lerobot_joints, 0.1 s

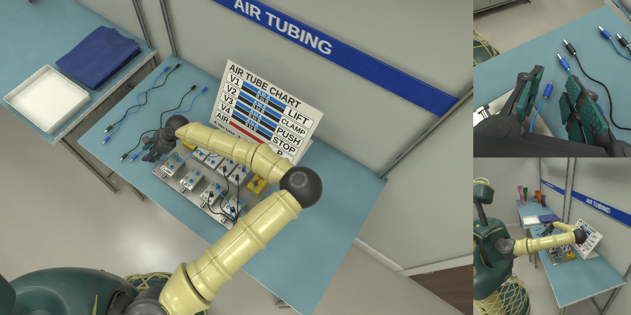R joints 110 54 62 116 125 46 -51, 651 -102 72, -4 61 -79, 100 7 0, 36. Torso joints 580. Base. Camera 90 -446 1191, 43 0 -90, -1 -100 0
{"j1.pos": 110.2, "j2.pos": 53.8, "j3.pos": 62.2, "j4.pos": 116.3, "j5.pos": 125.3, "j6.pos": 46.2, "j7.pos": -50.5, "grip.pos": 33, "t1.pos": 579.9, "forward.pos": 0.0, "left.pos": 0.0, "turn_left.pos": 0.0}

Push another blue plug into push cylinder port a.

{"j1.pos": 110.9, "j2.pos": 53.6, "j3.pos": 59.6, "j4.pos": 118.0, "j5.pos": 121.4, "j6.pos": 41.4, "j7.pos": -44.0, "grip.pos": 25, "t1.pos": 579.9, "forward.pos": 0.1, "left.pos": 0.0, "turn_left.pos": 0.0}
